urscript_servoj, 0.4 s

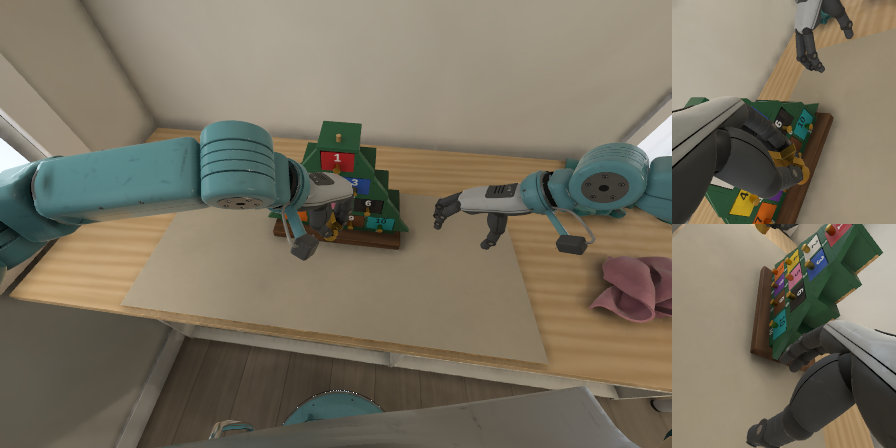R joints 98 82 -107 123 87 -38 -12, 419 -287 882, 1 0 -100, 64 77 1, 77, tips 15 1 125, 21 92 126, 4 93 125. L joints 85 24 -81 121 53 -73 49, 416 -31 944, 0 -2 -100, -66 75 -2, 5, tips 15 -37 124, 21 -56 125, 4 -58 125. Torso joints 266. Base. Camera 158 -8 1311, 59 -7 -81, -12 -99 0
servoj([1.7085, 1.4369, -1.8653, 2.1496, 1.5181, -0.6642, -0.2121]) # right
rq_move(52) # right
set_thumb([0.015, 0.001, 0.125]) # right
set_index([0.021, 0.092, 0.126]) # right
set_middle([0.004, 0.093, 0.125]) # right
servoj([1.4804, 0.4218, -1.4128, 2.1201, 0.9211, -1.2708, 0.8485]) # left
rq_move(241) # left
set_thumb([0.015, -0.037, 0.124]) # left
set_index([0.021, -0.056, 0.125]) # left
set_middle([0.004, -0.058, 0.125]) # left
set_torso([0.266])
set_base([0.000, 0.000, 0.0000])

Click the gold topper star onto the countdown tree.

servoj([1.7069, 1.4361, -1.8665, 2.1482, 1.5181, -0.6618, -0.2132]) # right
servoj([1.6714, 0.2345, -1.3107, 1.8554, 0.9682, -1.5296, 1.1066]) # left
rq_move(255) # left
set_thumb([0.017, -0.047, 0.120]) # left
set_index([0.020, -0.048, 0.122]) # left
set_middle([0.004, -0.053, 0.123]) # left
set_base([0.000, 0.000, -0.0001])
